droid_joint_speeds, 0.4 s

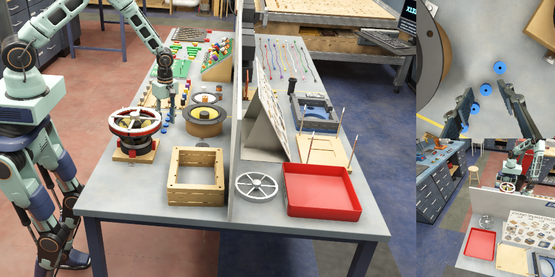R joints -28 47 -9 100 12 34 57, 504 187 31, 0 0 -100, -71 -70 -1, 52. Torso joints 437. Base. Camera 739 -1230 831, -3 85 -53, 100 6 4

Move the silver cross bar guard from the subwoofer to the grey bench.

[-0.05, -0.45, -0.10, 0.06, -0.09, 0.39, 0.04, 0.63, 0.000, 0.000, 0.000, 0.000]
